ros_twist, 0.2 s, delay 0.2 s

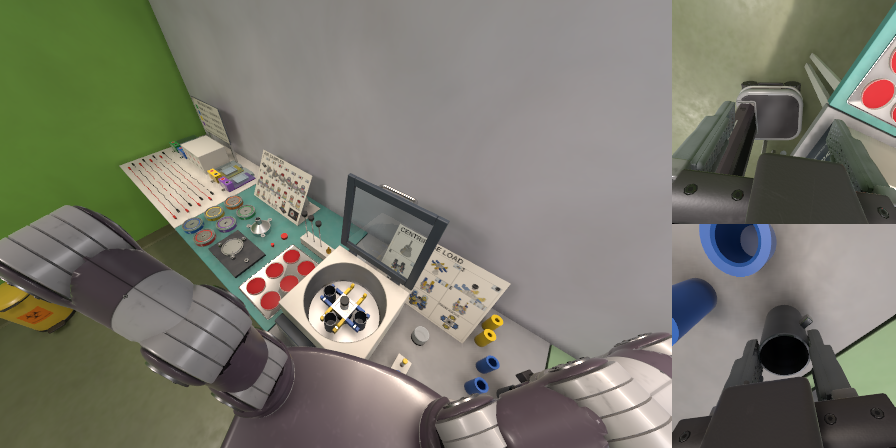R 251 -501 850, -1 0 -100, 52 -85 -1, 47. L 101 484 1067, 0 1 -100, 98 -18 0, 94. Base. Camera 17 20 1730, 66 18 -73, 26 -97 0

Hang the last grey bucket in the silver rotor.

right_twist: {linear: {x: 0.027, y: 0.090, z: 0.185}, angular: {x: 0.00, y: 0.03, z: -0.36}}
right_gripper: {position: 0.043}
left_twist: {linear: {x: 0.000, y: 0.000, z: 0.000}, angular: {x: 0.00, y: 0.00, z: 0.00}}
left_gripper: {position: 0.094}
cmd_vel: {linear: {x: 0.000, y: 0.000}, angular: {z: 0.00}}
